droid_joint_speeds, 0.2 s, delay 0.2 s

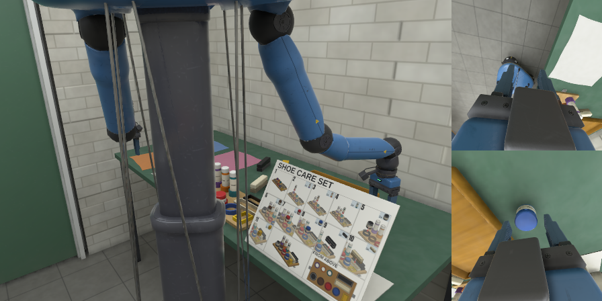R joints 67 20 61 0 -81 0, 261 -648 66, 0 0 -100, -92 -39 0, 70. L joints 15 24 76 0 -100 23, 564 346 182, 0 0 -100, 62 -78 0, 51. Torso joints 837. Base. Camera -823 -110 680, 94 2 -33, 1 -100 -3

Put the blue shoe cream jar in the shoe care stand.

[0.00, 0.08, -0.31, 0.00, 0.23, 0.00, 0.26, 0.00, 0.00, 0.00, 0.00, 0.00, 0.00, 0.46, 0.000, 0.000, 0.000, 0.00]
